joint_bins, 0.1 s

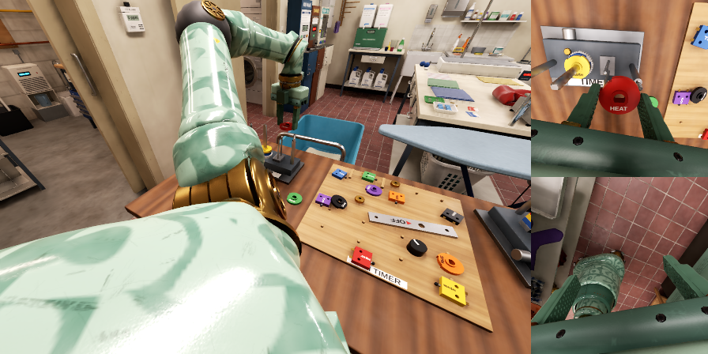R joints 115 60 -95 114 -118 116 -165, 444 -281 175, 0 0 -100, 0 -100 0, 110. L joints 31 123 -50 75 -80 92 -25, 246 715 198, 1 -1 -100, 67 -74 1, 50. Torso joints 289. Base. Head 83 38. Camera 96 86 476, 9 78 -62, 99 -12 0

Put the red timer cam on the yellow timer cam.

128 128 128 128 128 128 128 255 135 125 118 115 125 133 112 109 128 128 128 128 128 128
